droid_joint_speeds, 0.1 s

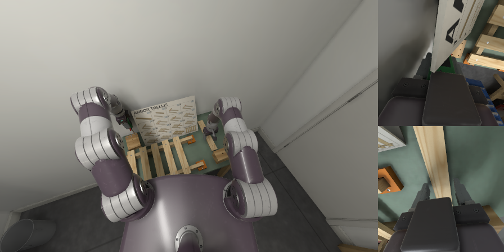R joints -5 78 -1 82 0 20 -15, 507 -152 28, 0 0 -100, 34 -94 0, 62. L joints 26 47 22 68 1 38 -97, 516 408 190, 7 2 -100, -94 -35 -7, 46. Torso joints 858. Base. Camera 16 2 902, 56 0 -83, 0 -100 0

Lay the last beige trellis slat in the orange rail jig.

[0.00, 0.13, 0.00, -0.14, -0.01, 0.03, 0.01, 0.34, -0.01, 0.04, 0.02, -0.02, 0.00, -0.04, 0.01, 0.61, 0.000, 0.000, 0.000, 0.00]
